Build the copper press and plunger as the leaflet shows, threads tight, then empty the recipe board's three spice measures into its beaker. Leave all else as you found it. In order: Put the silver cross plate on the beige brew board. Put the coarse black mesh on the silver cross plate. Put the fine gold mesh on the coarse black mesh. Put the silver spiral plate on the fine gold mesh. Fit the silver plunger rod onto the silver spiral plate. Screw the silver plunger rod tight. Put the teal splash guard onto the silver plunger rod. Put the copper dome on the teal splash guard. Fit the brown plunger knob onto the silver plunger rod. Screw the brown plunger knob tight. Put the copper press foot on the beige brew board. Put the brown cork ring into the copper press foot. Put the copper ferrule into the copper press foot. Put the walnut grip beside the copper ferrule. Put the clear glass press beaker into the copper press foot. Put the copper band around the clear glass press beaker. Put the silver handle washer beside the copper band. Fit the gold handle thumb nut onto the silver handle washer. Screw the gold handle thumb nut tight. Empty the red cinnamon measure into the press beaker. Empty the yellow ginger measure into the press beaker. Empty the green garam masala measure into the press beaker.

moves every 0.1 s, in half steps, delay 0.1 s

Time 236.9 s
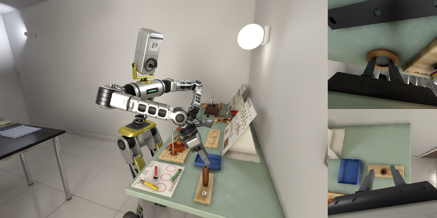C515 R543594396550586494487500401045e447527408 L534627548456588517462499407035e572544600

hold
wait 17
L500478500
L500452500
L501426497
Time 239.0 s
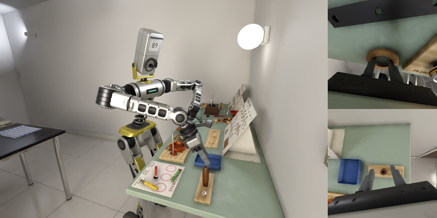C515 R543594396550587494487500401045e447527408 L534622548457588517462499407034e571543602

L499412498e492466523
Re498498501 L505400496e490462519
L509392494
L510386494
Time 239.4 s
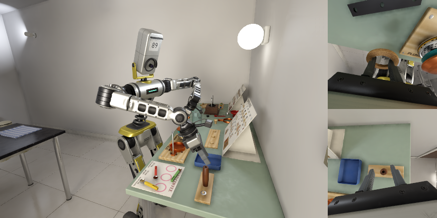C515 R543594396550586494487501401045e447527409 L535601547457589517462499407034e569536607

L507382495
L495382493
L485384489e502460484
R500500500 L480396465e515446456
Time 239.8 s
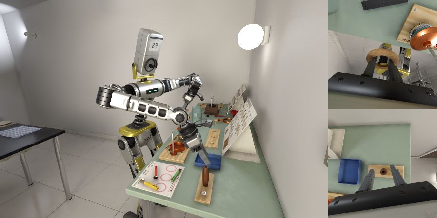C515 R543594396550586494487500401045e447527409 L535576545457589517462499407034e568529607

L479412437e524440424
L479440409e529444398
L477466393e526454380
L476484385e518464370
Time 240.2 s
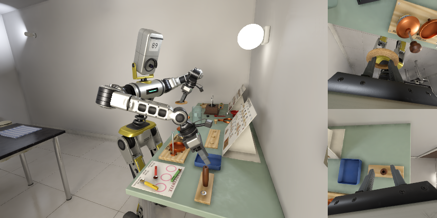C515 R543594396550587494487500401045e447527409 L530563528457589518462500408034e573517588

L475496381e508472372
L476502380e498480376
L476504380e489486380
L477514382
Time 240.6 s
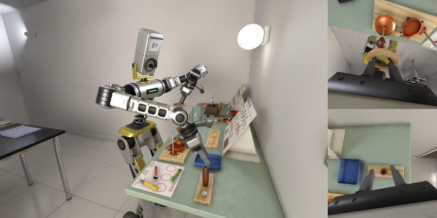C515 R543594396550587494487500401045e447527409 L526562503457588518462500408034e574512561

L477528387
L479554403
L484582420
L491604450e491550445
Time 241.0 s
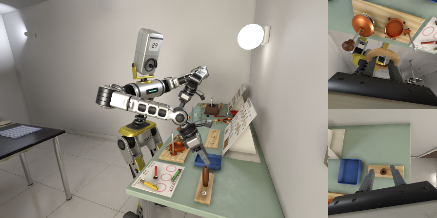C515 R543594396550587494487500401045e447527409 L521573483457588518462500407034e570518540

L496616474e498552467
L498620490e499554477
L499618498
L500604500
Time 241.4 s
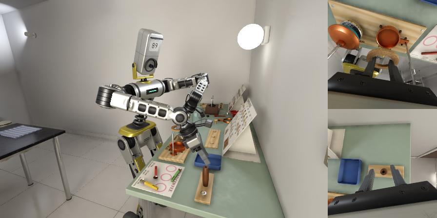C515 R543594396550587494487500401045e447527409 L521597479456588518462500407035e569529535

L500588500
L502564499
L503544501
L500526500
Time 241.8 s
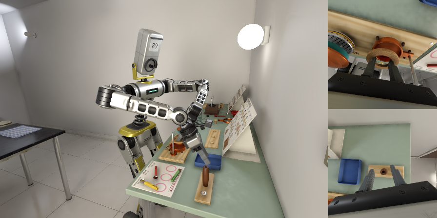C515 R543594396550586494487500401045e447527409 L521612479456588517462500407034e569538533

L500516500
hold
L500502500
hold
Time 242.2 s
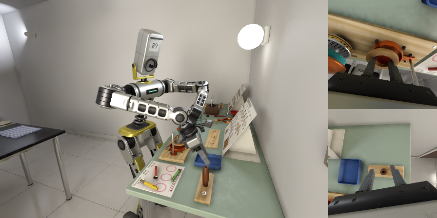C515 R543594396550586494487500401045e447527409 L521614479457588517462500407034e569539533

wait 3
L491508493
L481516486
L485512489
hold
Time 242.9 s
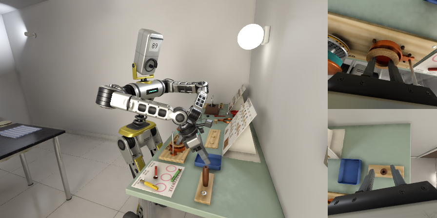C515 R543594396550587494487500401045e447527409 L519616478457588517462500407034e567541530

L500500500
hold
hold
L500506500
L502510499
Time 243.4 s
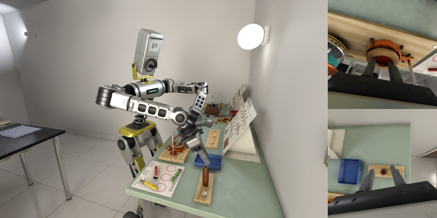C515 R543594396550586494487500401045e447527409 L518617477457588517462500407034e567541530

L500516500
L500518500
L500520500
L500520500
